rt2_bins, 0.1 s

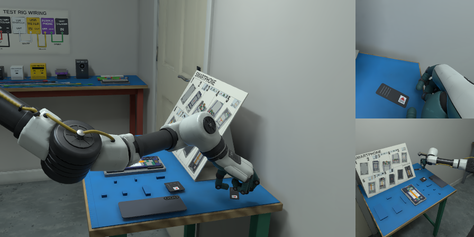R 427 -722 25, 20 5 -98, 26 -97 0, 21, tips 17 22 106, 17 72 108, 6 44 74, -10 41 66, -21 39 60. Base. Camera -439 -890 480, 89 35 -28, 38 -92 4

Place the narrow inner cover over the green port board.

0 132 129 128 128 128 128 198 128 128 128 128 128 128 128 128 128 128 128 128 128 128 128 128 128 128
